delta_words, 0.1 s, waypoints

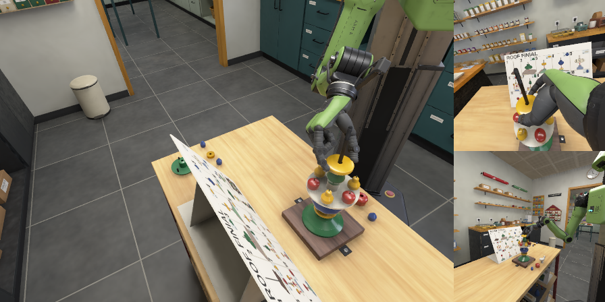R 204 395 381, 22 72 -66, -95 1 -31, 33, tips 16 14 125, 15 78 126, 7 45 63, -10 43 56. Camera 1403, -5 67 74, 100 8 0

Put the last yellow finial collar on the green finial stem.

R right 0 tipaway 0 open 7t500495500i500505500m500499500r500499500
